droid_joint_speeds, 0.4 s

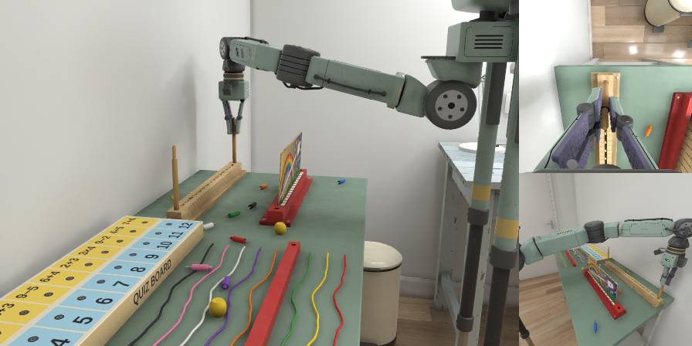R joints -2 103 92 55 -102 -96 36, 817 -293 908, 0 -1 -100, -100 0 0, 9. Torso joints 611. Base. Camera 395 1236 1145, 21 -95 -23, -98 -22 0

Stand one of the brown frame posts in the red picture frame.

[0.05, 0.09, -0.07, -0.13, -0.01, -0.14, 0.05, 1.00, 0.000, 0.000, 0.000, 0.000]
